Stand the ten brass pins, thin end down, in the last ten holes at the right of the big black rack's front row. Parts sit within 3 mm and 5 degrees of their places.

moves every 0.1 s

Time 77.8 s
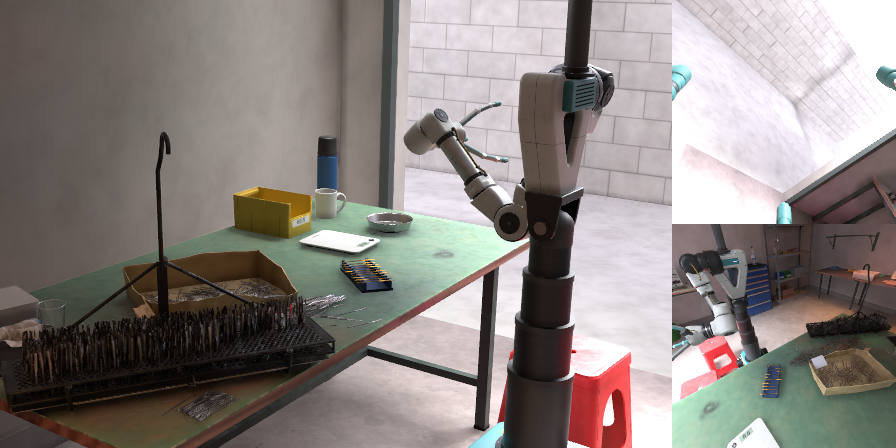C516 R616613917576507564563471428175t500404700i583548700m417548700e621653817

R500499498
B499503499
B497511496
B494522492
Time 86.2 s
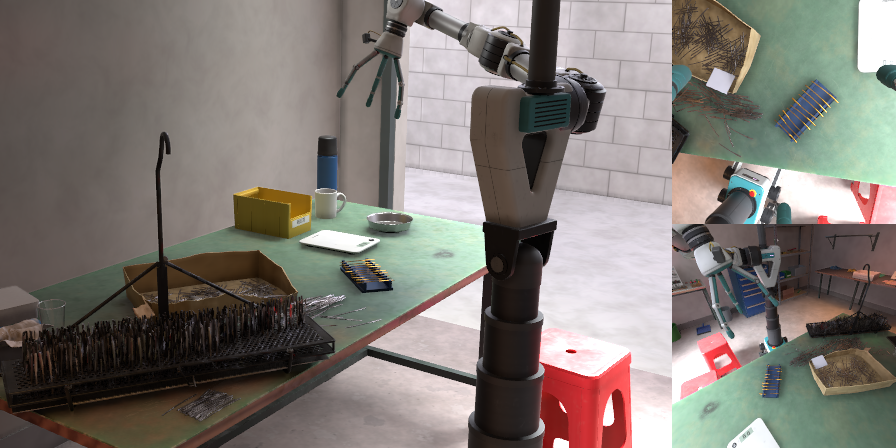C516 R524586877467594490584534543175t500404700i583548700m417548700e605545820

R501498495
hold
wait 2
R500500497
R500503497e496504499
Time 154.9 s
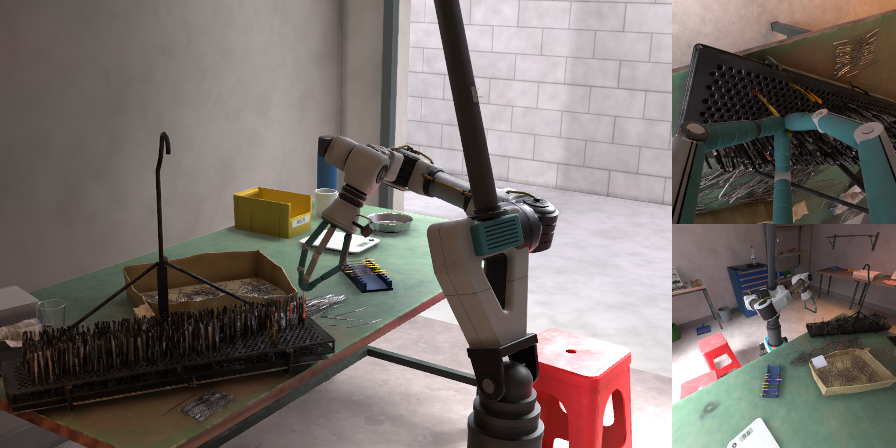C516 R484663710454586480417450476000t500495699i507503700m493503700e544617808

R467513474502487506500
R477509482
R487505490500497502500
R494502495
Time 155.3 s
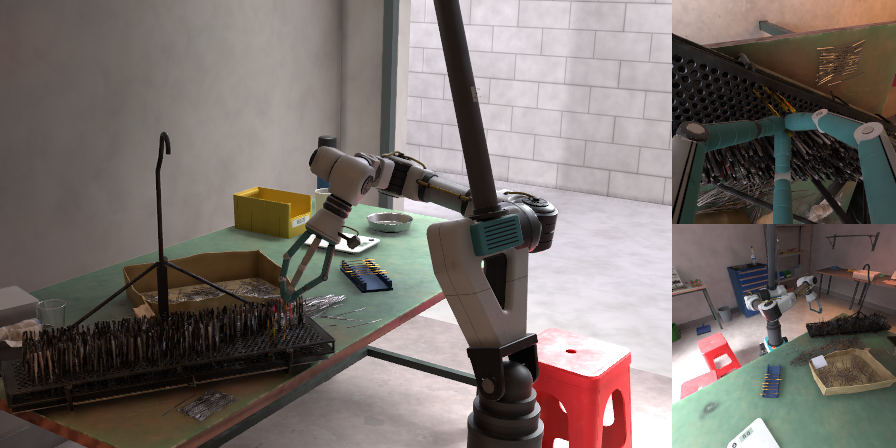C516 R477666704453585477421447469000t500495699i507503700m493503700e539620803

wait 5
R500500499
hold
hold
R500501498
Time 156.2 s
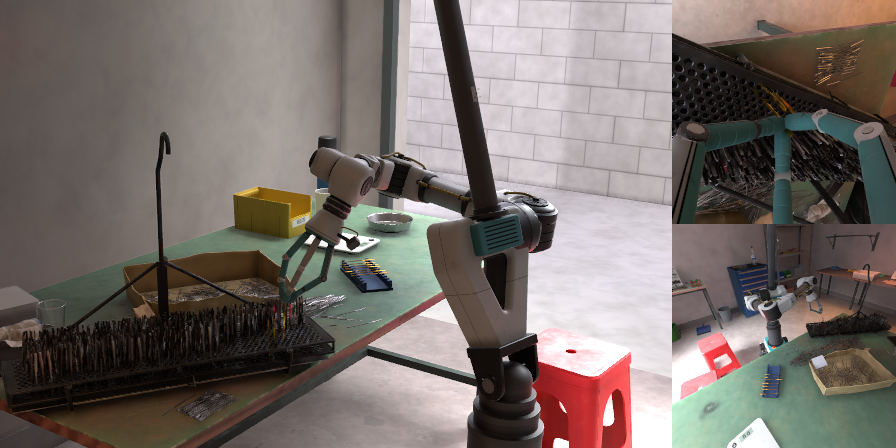C516 R476666704452585476421447469000t500495699i507503700m493503700e539621804

R499503497
R498505496
R498506496
R498506497
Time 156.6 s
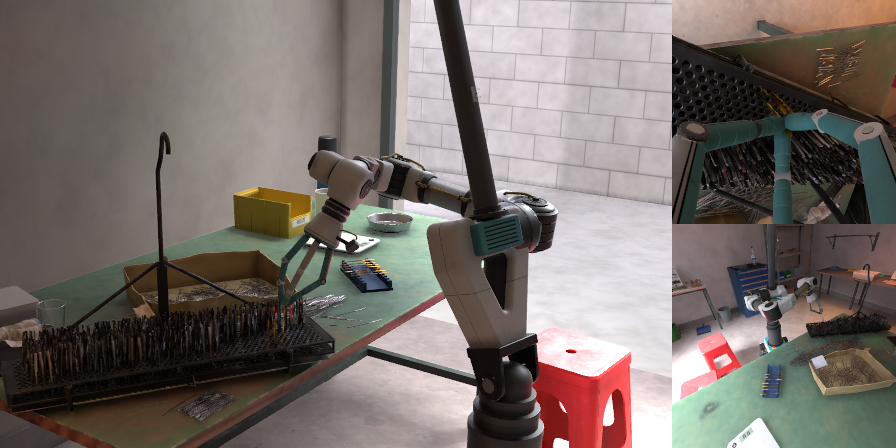C516 R476668704452585476421447469000t500495699i507503700m493503700e539622803

R499506498
R500505499
R500504499
hold
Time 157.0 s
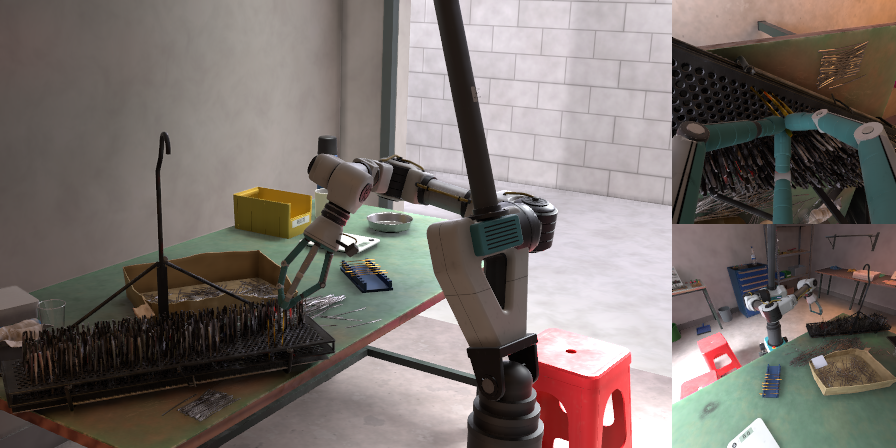C516 R476670704452585476421447469000t500495699i507503700m493503700e539623803

hold
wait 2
R500502498501501499500
R499504498
R498508497501501498500
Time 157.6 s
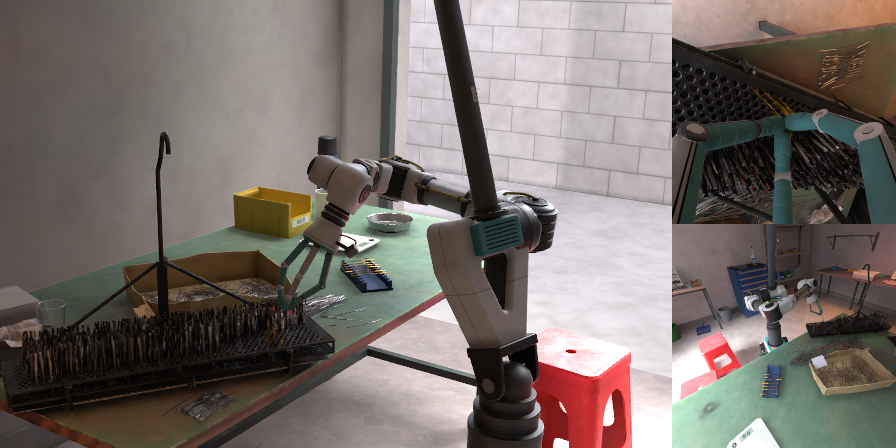C516 R476671703453585477421447469000t500495699i507503700m493503700e538623803

R496511497501500497500
R496513497501500497500
R496514497502500497500
R496514497502501497500
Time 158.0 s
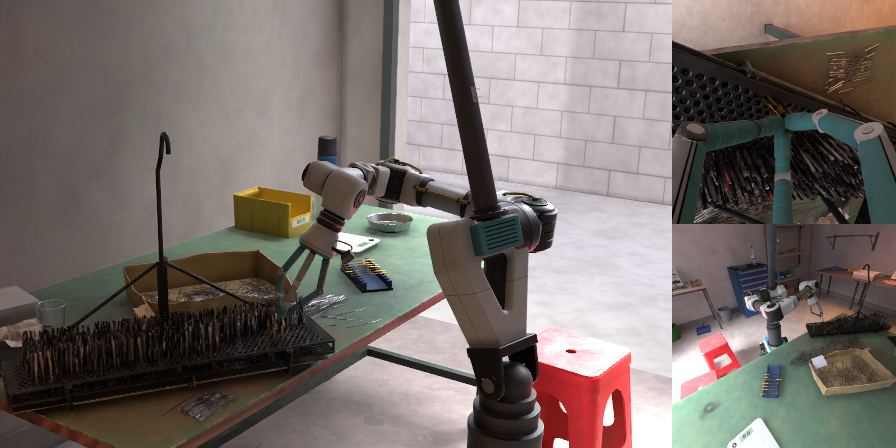C516 R475675703455587478419450468000t500495699i507503700m493503700e537624801

R497513497
R498510497501500498500
R499508498
R500505499
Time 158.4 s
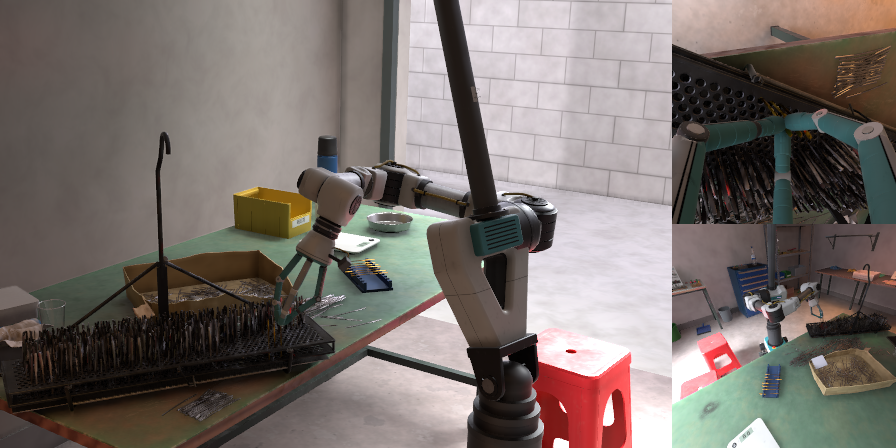C516 R474679703457588479418453468000t500495699i507503700m493503700e536625800

R500503499
hold
hold
Ri496499498m504500499
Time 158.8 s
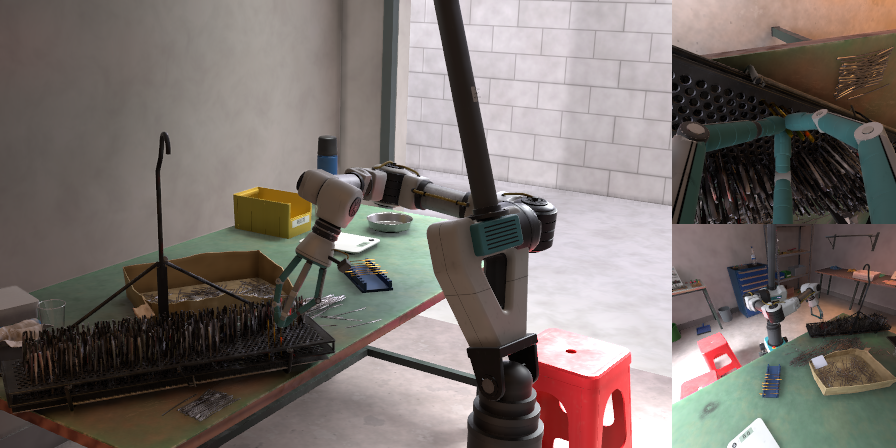C516 R474680703458588479418453468000t500495699i507503700m493503700e536626800

R500500499i499500500m501500500
Rt500499500i501500500m499500500
Rt500498500i501501500m499500500
Rt500497500i501501500m498501500
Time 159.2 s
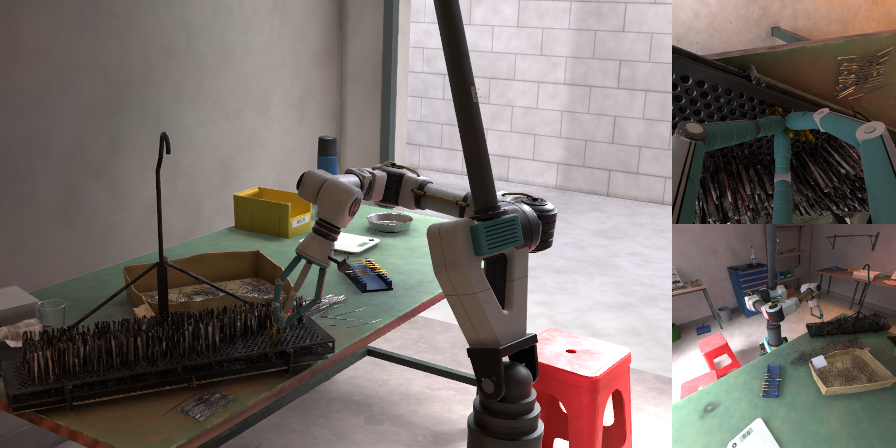C516 R474680703458588479418453468003t500494699i508504700m492503700e536626800

Rt500497500i502501500m498501500
Rt500494500i505503500m495503500
Rt500493500m496503499
hold
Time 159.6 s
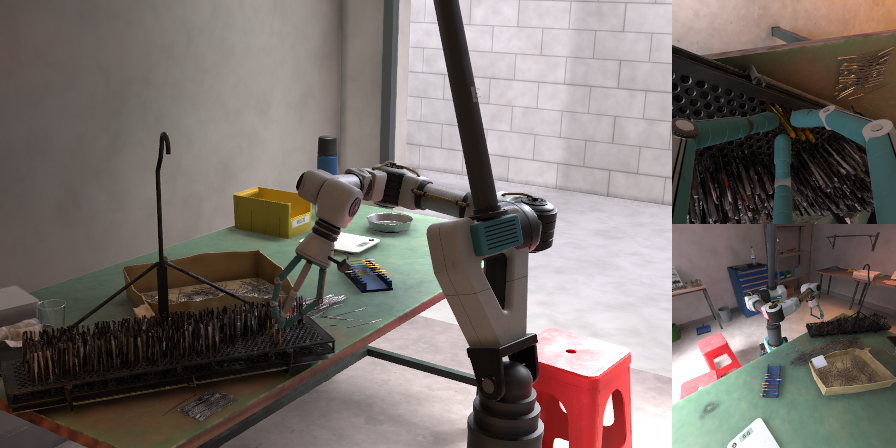C516 R474680703458588479418453468015t500487699i513507700m487506699e536626800

Rm499502500
Ri500501499
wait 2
R502497499i498499499m502499499
R504494501500501500500i498499500
R509488504499504499500t500501500i499499500m502499500
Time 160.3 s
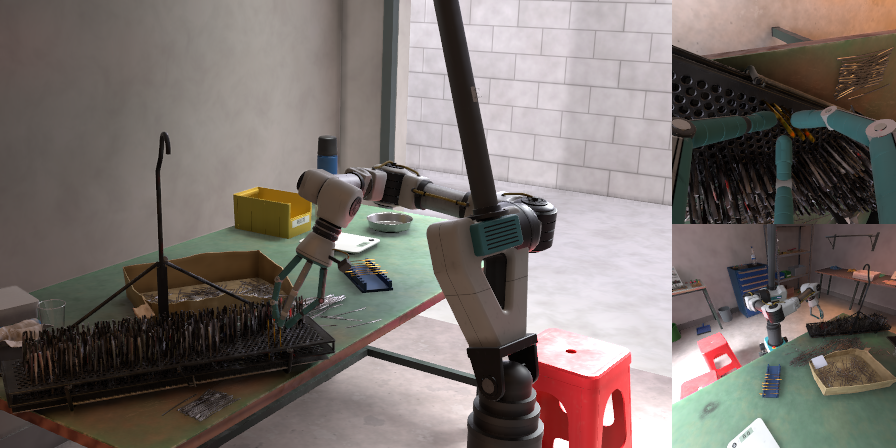C516 R474679703458588480418453468015t500485699i512507699m488507699e536626800

R515484508498507498500
R524479514497514497500
R532477521496521496500i499500500m501499500
R540476529494530495500
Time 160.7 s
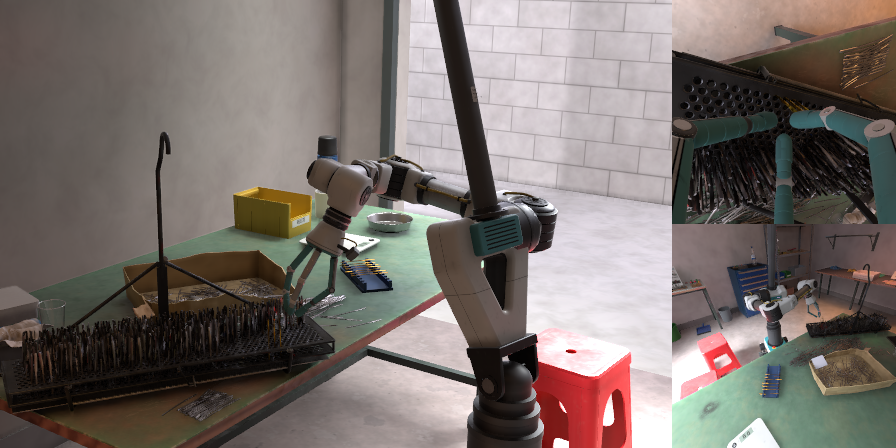C516 R481673707457589482413454481014t500486699i511506699m489506699e539621803

R544478537492537493500t500501500
R546482545491543493500m502499500
R544485550490546493500i499499500
R541488555490548494500i500500501m499501500
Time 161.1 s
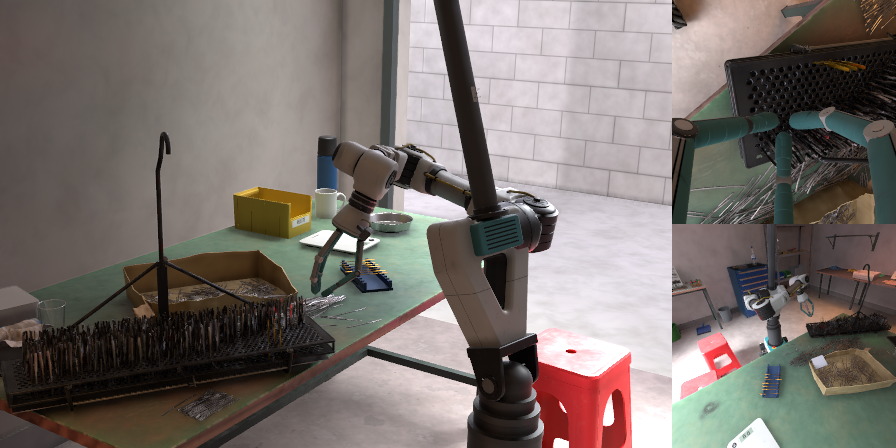C516 R495667722458591493411461526011t500487699i511506699m491505699e548616812

R538489558489549495500
R534492561488549497500
R532494563488549498500
R529497565488549499500
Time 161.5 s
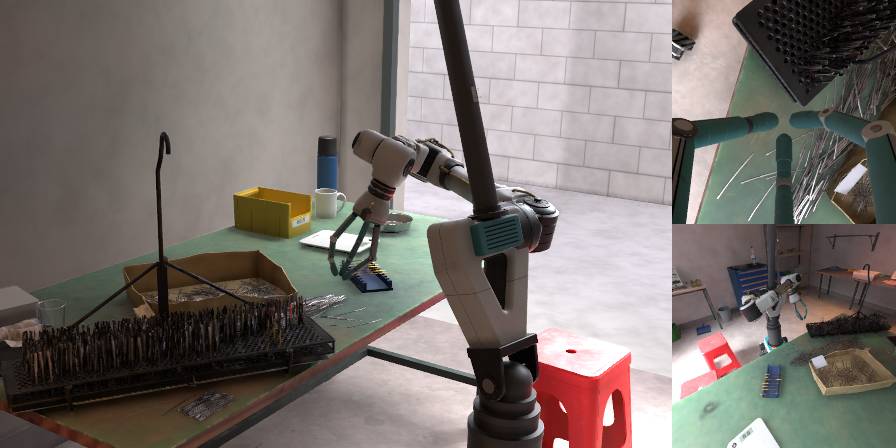C516 R507664743461592503438472573013t500487699i511506700m489507699e563614824

R527499566487549499500
R524501567486548500500
R523502568486548500500
R521504569485548501500
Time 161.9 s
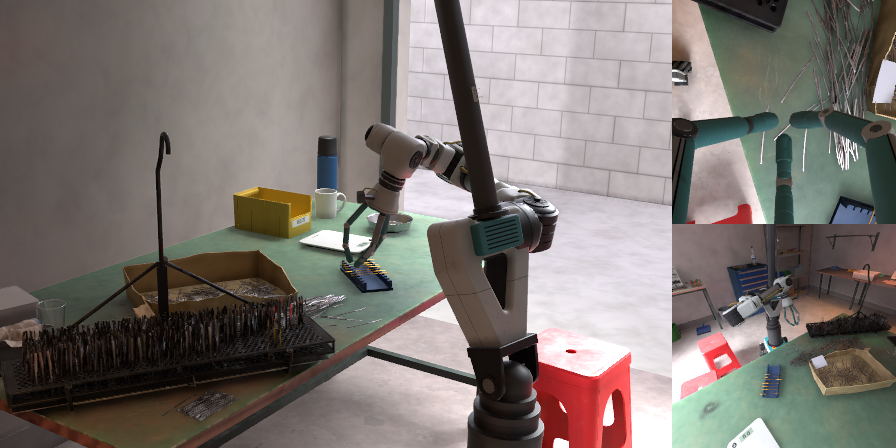C516 R515665767464593508487486598013t500487699i511506700m489507699e584619835

R520505570485548501500
R518508571484548502500
R517510571483547502500
R516512571483547502500
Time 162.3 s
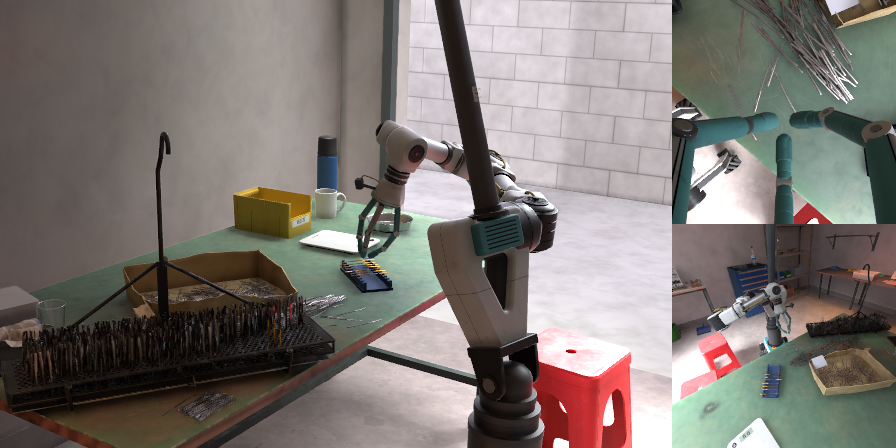C516 R522668790468594509541505591013t500487699i511506700m489507699e607626841

R514514571482546501500e561520501
R513517570482546500500
R512520569481546500500
R511523569481546499500
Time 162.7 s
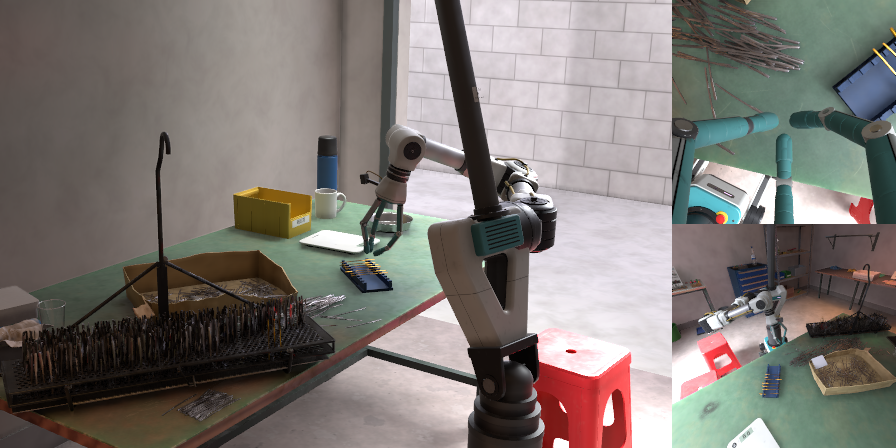C516 R526673814471596504581522555013t500487699i511506700m489507699e625633841

R511526568481545499500
R510530565482543498500
R509532560484539498500
R507531551487533497500
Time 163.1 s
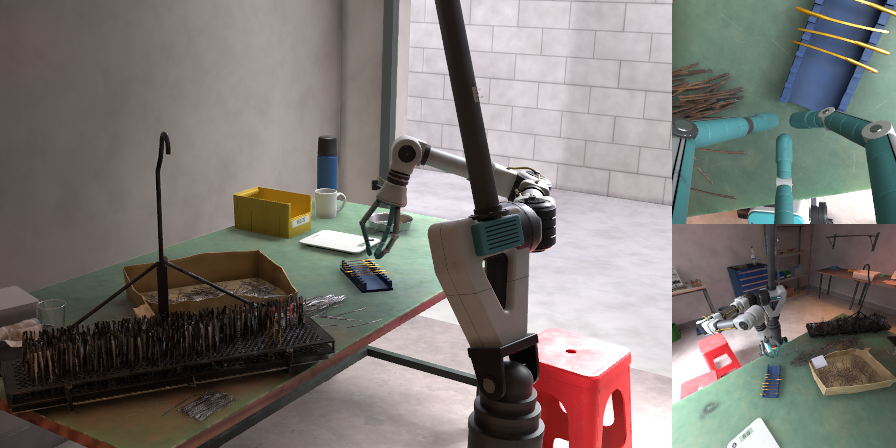C516 R529683836474597496596526504013t500487699i511506700m489507699e633639840

R505528541490526498500
R504522530493518498500
R503516520496511499500
R502508511
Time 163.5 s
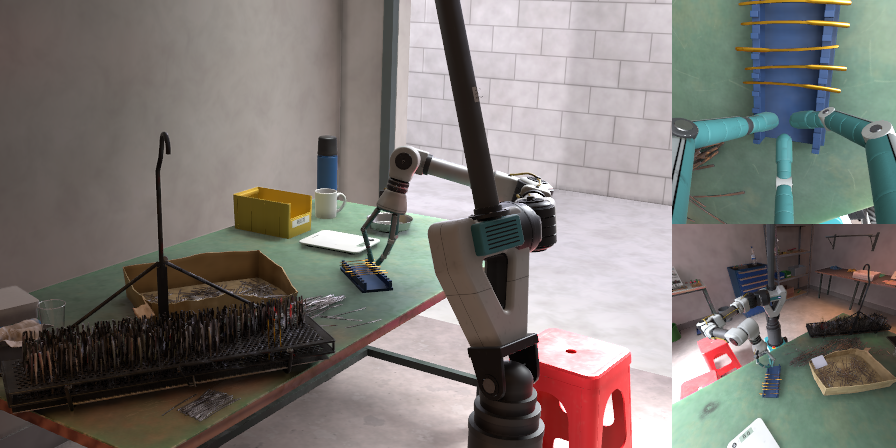C516 R531691847475597492595523478013t500487699i511506700m489507699e634642839

hold
R500500500500501500500
hold
hold
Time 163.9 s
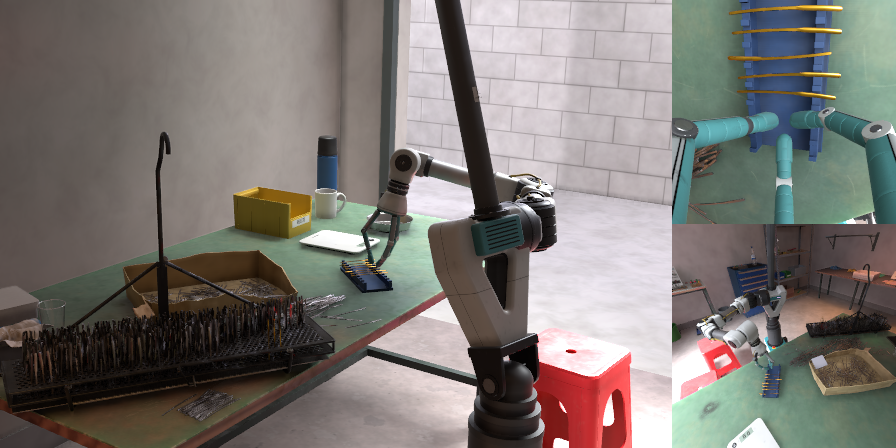C516 R531693849475597492594522476013t500487699i511506700m489507699e635642839

hold
hold
hold
R499497498
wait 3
